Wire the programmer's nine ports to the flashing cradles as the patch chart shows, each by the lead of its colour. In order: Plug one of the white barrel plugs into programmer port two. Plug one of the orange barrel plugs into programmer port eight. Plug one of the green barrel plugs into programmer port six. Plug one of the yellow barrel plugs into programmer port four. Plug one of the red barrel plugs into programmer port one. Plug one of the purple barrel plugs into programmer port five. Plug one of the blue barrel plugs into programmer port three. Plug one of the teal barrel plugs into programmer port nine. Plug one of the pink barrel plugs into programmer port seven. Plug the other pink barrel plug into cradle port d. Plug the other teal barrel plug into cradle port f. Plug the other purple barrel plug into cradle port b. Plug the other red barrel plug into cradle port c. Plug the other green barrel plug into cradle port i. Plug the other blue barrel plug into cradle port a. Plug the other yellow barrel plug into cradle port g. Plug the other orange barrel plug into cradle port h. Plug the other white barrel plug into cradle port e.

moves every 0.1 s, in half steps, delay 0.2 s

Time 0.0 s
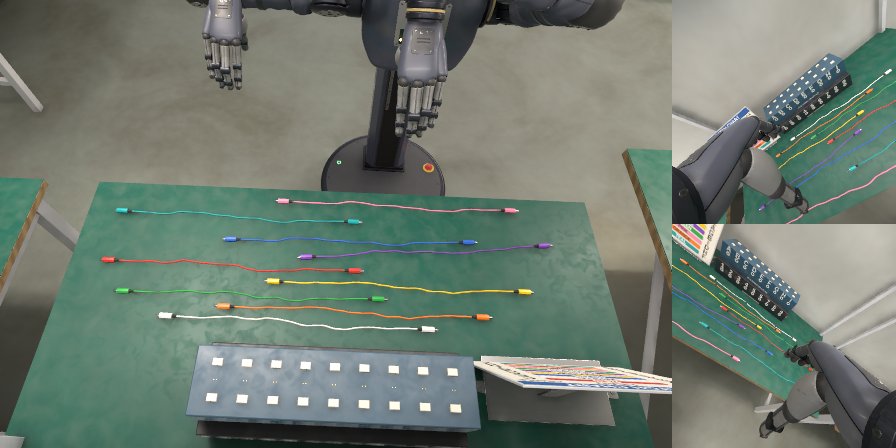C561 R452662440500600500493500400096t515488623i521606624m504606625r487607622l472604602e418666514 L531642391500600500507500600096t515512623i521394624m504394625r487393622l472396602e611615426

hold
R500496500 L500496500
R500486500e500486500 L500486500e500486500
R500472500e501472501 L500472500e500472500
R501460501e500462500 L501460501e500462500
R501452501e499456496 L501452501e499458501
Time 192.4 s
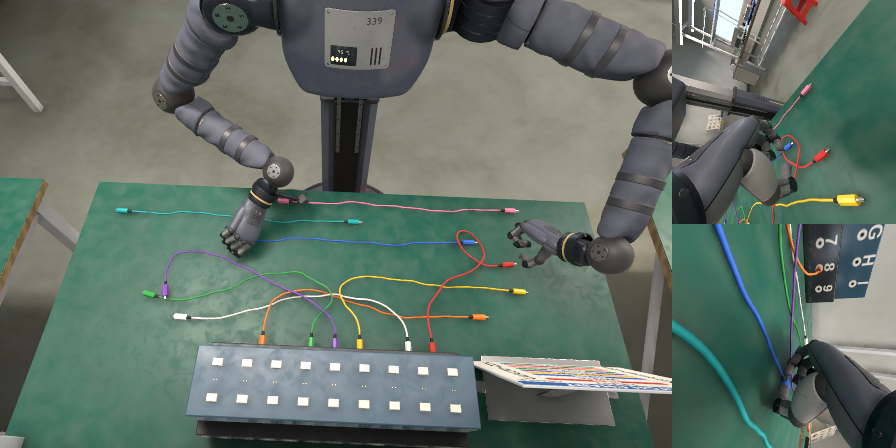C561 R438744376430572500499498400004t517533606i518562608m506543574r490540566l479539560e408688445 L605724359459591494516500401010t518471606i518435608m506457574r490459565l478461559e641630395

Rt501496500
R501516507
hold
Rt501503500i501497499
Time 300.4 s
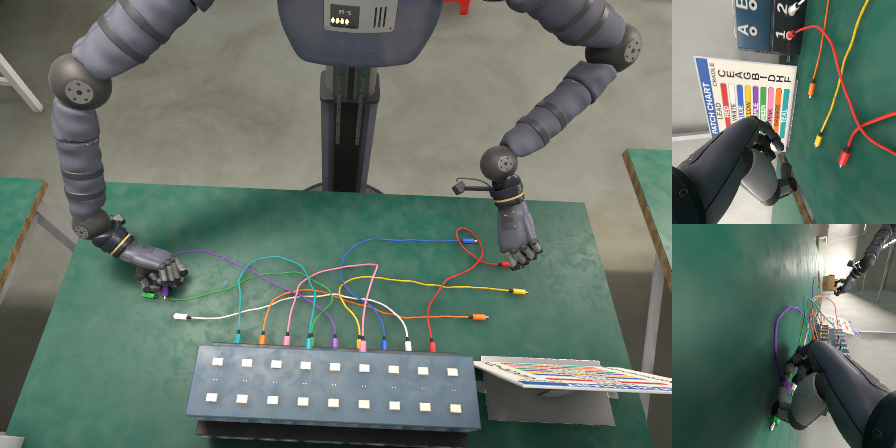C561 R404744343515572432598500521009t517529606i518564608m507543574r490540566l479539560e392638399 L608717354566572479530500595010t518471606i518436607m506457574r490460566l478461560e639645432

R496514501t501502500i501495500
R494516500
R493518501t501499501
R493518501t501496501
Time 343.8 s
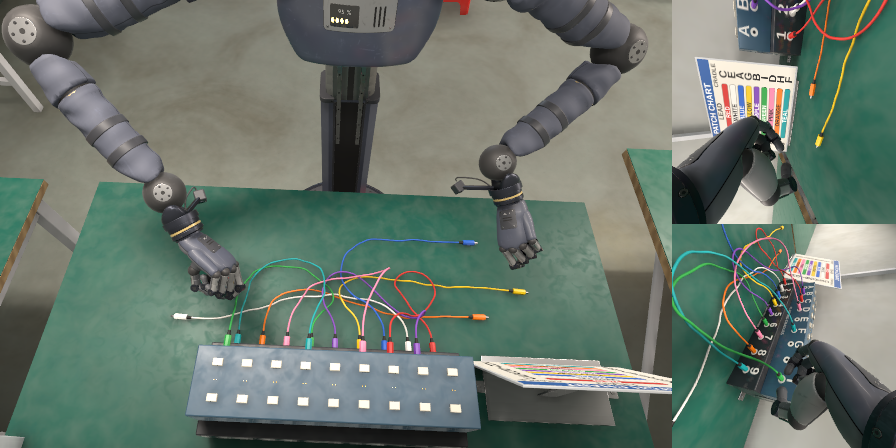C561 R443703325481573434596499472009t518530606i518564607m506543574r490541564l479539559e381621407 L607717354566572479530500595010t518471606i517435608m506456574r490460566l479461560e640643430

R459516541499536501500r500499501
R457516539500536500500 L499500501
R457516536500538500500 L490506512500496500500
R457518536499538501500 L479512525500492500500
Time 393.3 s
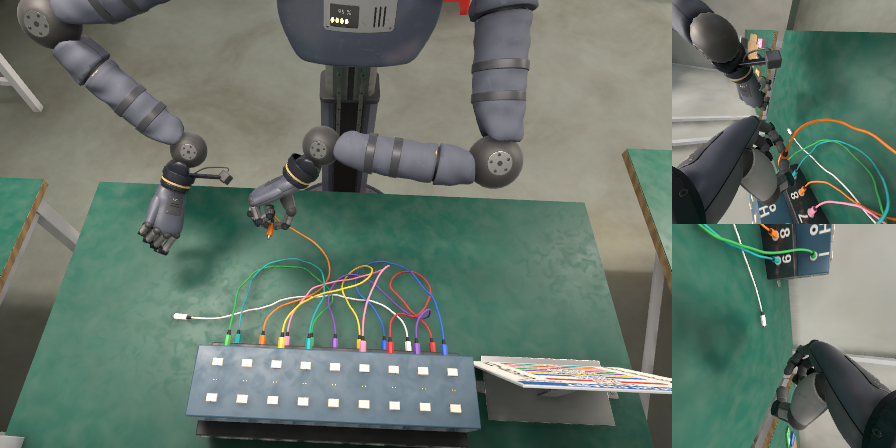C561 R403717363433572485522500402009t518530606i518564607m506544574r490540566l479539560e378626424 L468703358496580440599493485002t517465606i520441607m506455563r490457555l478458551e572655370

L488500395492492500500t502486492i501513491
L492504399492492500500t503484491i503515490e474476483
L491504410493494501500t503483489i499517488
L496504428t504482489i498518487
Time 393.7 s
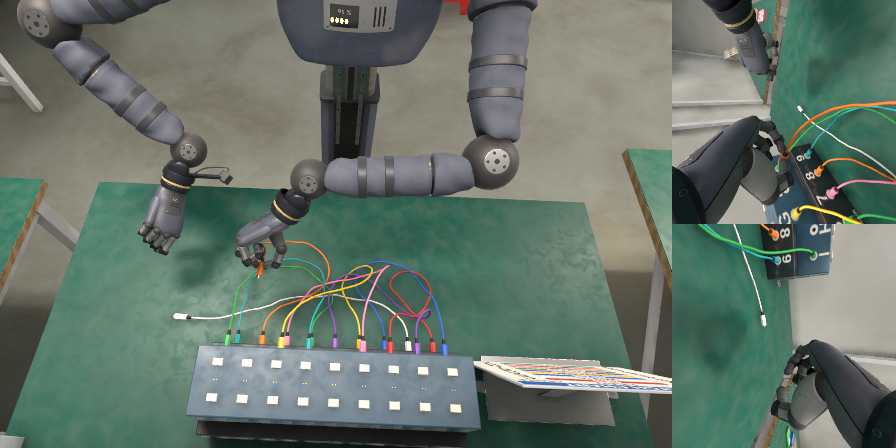C561 R403717363433572485522500402009t518530606i518564607m506544574r490540566l479539560e378626424 L465702335501575434599492491001t517464605i523442607m506455563r490457555l478458551e567650366

L497502449
L499502469497500500500t505482489i503518487
L500500489t505487493i502514491m500500499
L501500499500500500500t504491496i501510494m500500498r500499499l500500499
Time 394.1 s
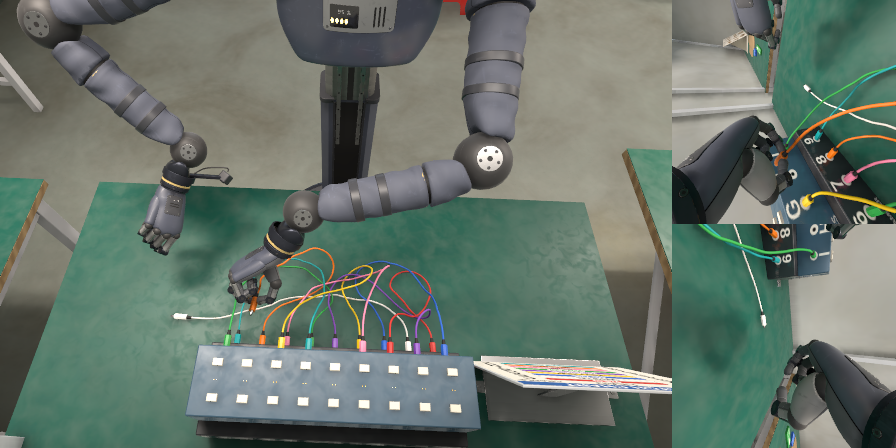C561 R403717363433573485522500402009t518530606i518564607m506544574r490540566l479539560e378626424 L464703319502573432599492494001t515464605i519441608m506455563r490457555l478458551e563646364

Lt504493496i501509494m500500499
Lt502492496
Li502508495m500500501r499500501l500500501
hold
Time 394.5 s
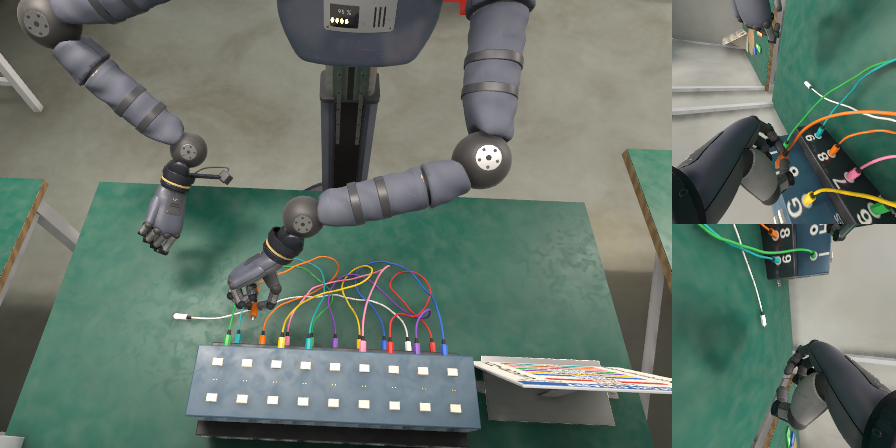C561 R403717363433573485522500402009t518530606i518564607m506544574r490540566l479539560e378626424 L464703317503573432599491495001t518465606i518442607m506455561r490456555l478458550e562645363

hold
hold
hold
L499510496504500499500
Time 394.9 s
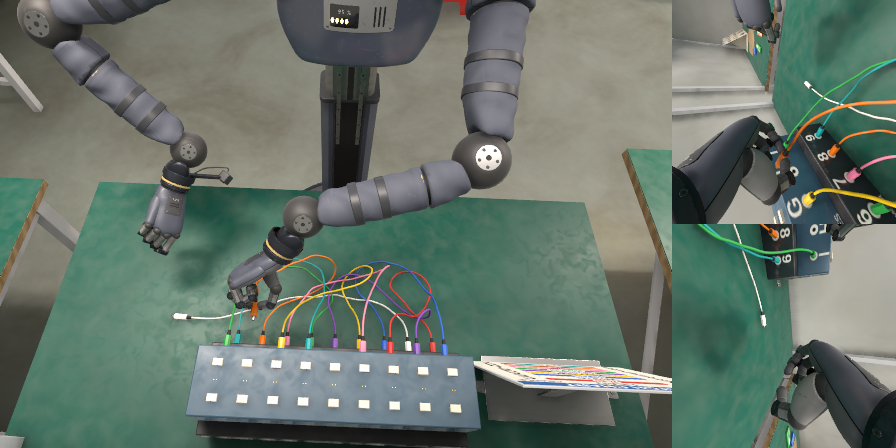C561 R403717363433573485522500402009t518530606i518564607m506544574r490540566l479539560e378626424 L464703317503573432599491495002t519465606i519442607m506455562r489456556l478458551e562645363

L500520492510500499500
L501526486513498499500
L501526483516498499500
L501522486514498501500e484502504
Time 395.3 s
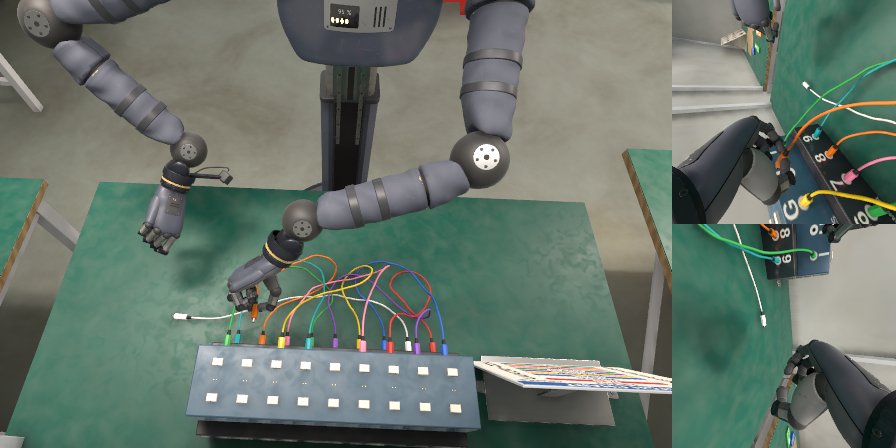C561 R403717363433572485522500402009t518530606i518564607m506544574r490540566l479539560e378626424 L464706317503575434599491494002t519465606i519442607m506455562r489456556l478458551e561645363

L499516487511498500500t500490495i501509495e487508507
L502516487508500500500t500491496i501508496e487504504
L501514483506500500500
L499510482t500491495
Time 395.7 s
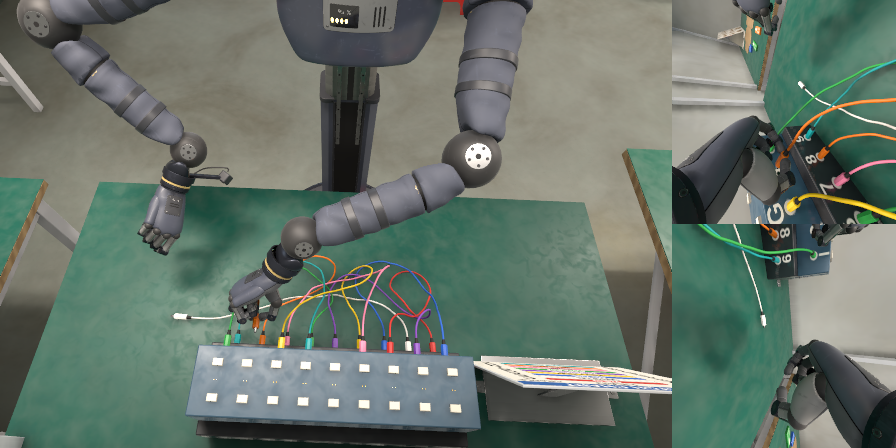C561 R403717363433573485522500402009t518530606i518564607m506544574r490540566l479539560e378626424 L464711314504582442600491495002t519465606i519442607m506455562r489456556l478458551e557645364

L498506483
L499502484
L501500486
L500498489500500500500
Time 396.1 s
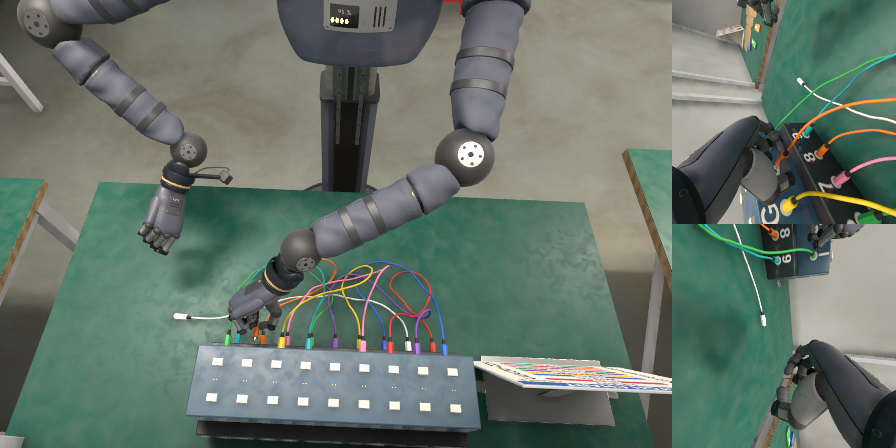C561 R403717363433573485522500402009t518530606i518564607m506544574r490540566l479539560e378626424 L464713310504583444600492495002t518465606i519442607m506455562r489456556l478458551e554644364

L500500489
L499500490
L500500492
L500498494
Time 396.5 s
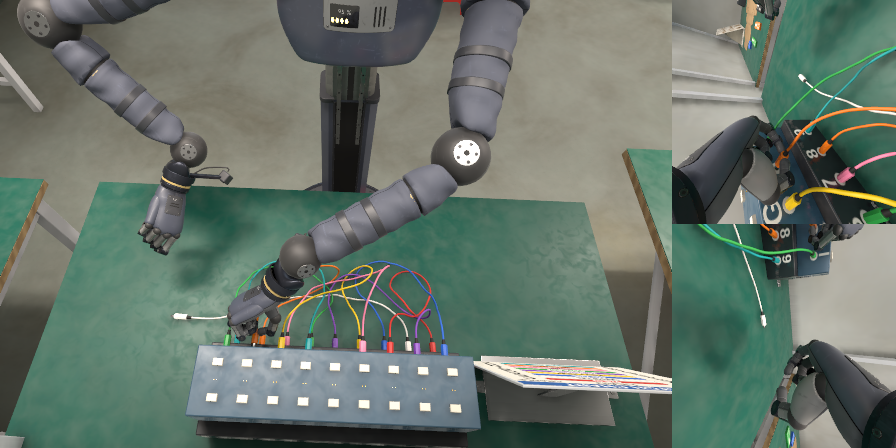C561 R403717363433572485522500402009t518530606i518564607m506544574r490540566l479539560e378626424 L464713307504583444600492495001t518465606i519442607m506455562r489456556l478458551e553643364

L502498493
L500498494492500500500
L502498496484500501500t501489494i501510493
L502498496480500502500t501487493i502513492e515532516
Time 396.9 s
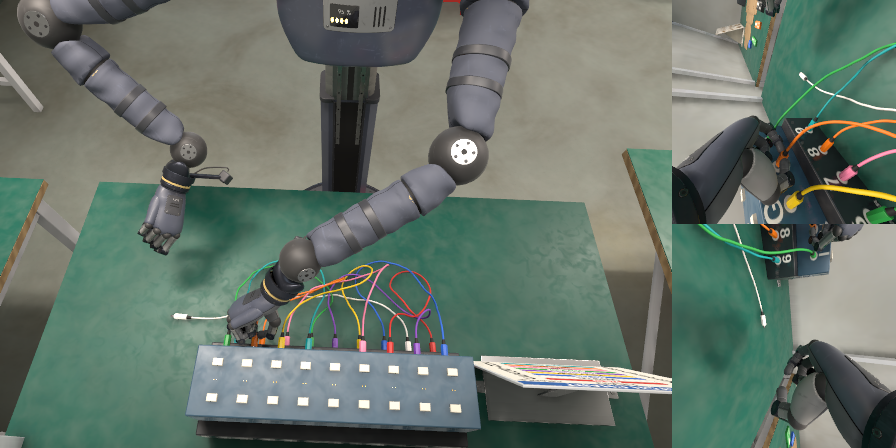C561 R403717363433573485522500402009t518530606i518564607m506544574r490540566l479539560e378626424 L464713306504583445600492495002t518465606i519441607m506455562r489456556l478458551e552643363

L502498493480500502500t501485492i502515491
L505498493487500501500t501486492i503514491
Lt501485492
Lt501483490i502516489
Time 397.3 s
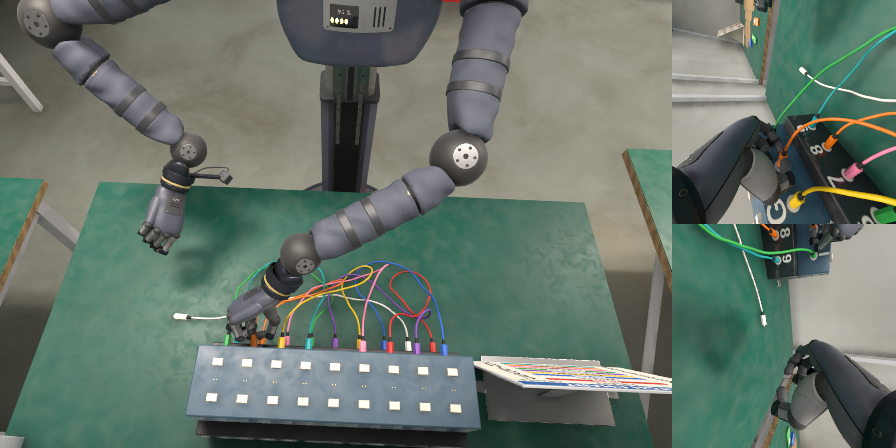C561 R403717363433573485522500402009t518530606i518564607m506544574r490540566l479539560e378626424 L463713305504576435600492496002t519464606i519441607m506455562r489456556l478458551e554648366

Lt501481488i502518487
Lt502480487i504519487
Lt501480487
hold
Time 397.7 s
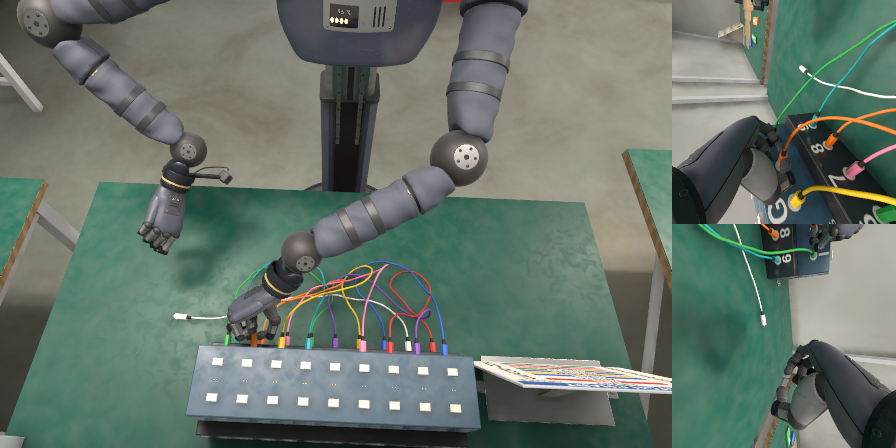C561 R403717363433573485521500402009t518530606i518564607m506544574r490540566l479539560e378626424 L463713305503574433600492496002t519464606i518441607m506455562r489456556l478458551e554648366

hold
L506500492
L507502490
L508502488
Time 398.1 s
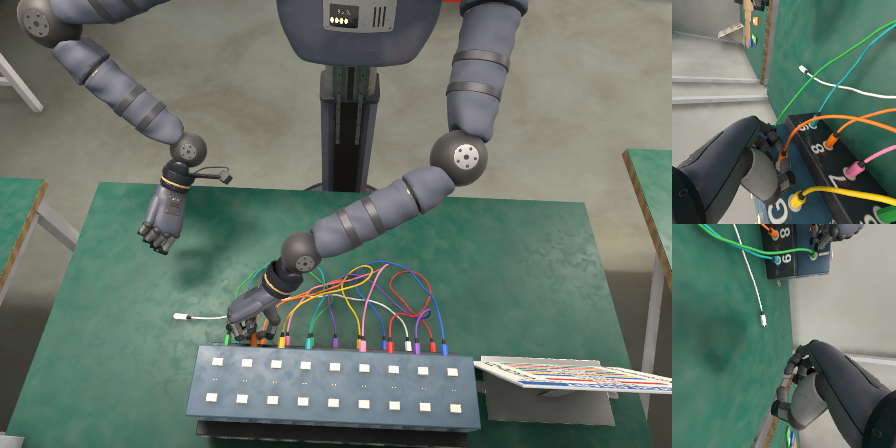C561 R403717363433573485522500402009t518530606i518564607m506544574r490540566l479539560e378626424 L463713305503574433600492495001t519464606i518441607m506455562r489456556l478458551e554648366

L508502485499498499500
L506500483
L506500483
L508500482
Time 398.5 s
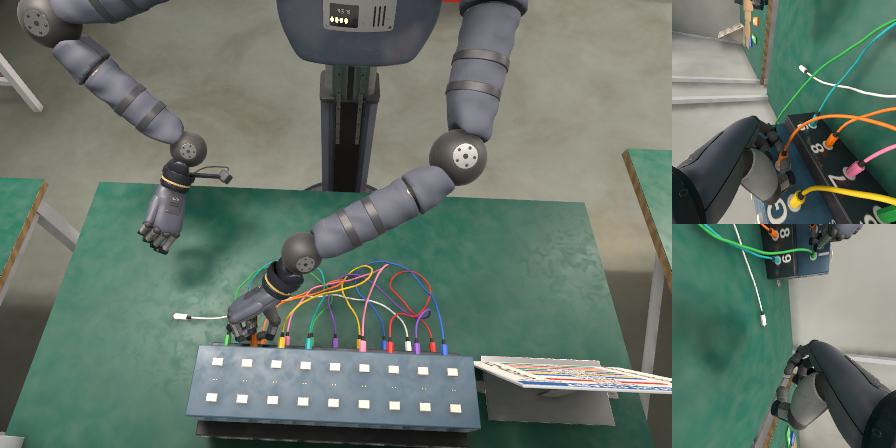C561 R403717364433573485522500402009t518530606i518564607m506544574r490540566l479539560e378626424 L463713305503574433600492495002t519464606i518441607m506455562r489456556l478458551e553648367

L509500481
L511500479
L509500478
L511500476
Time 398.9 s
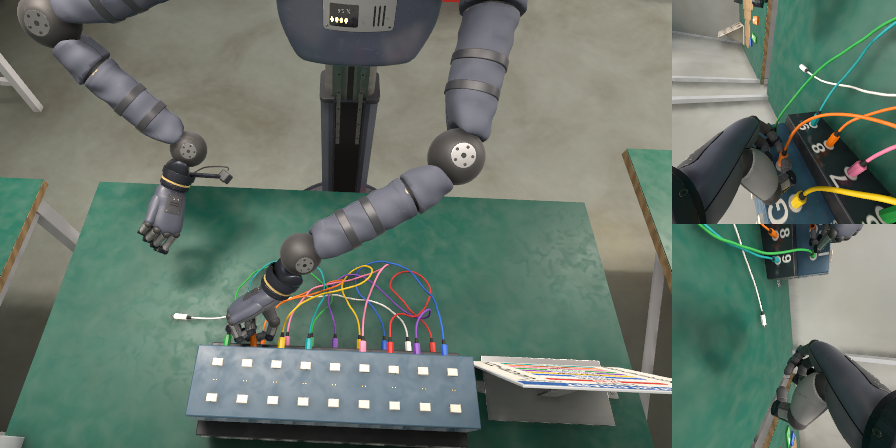C561 R403717364433573485522500402009t518530606i518564607m506544574r490540566l479539560e378626424 L463713305503574433600492495001t520464606i518441606m506455562r489456556l478458551e553648366

hold
L511502479t497481488
hold
L509502486t499481488
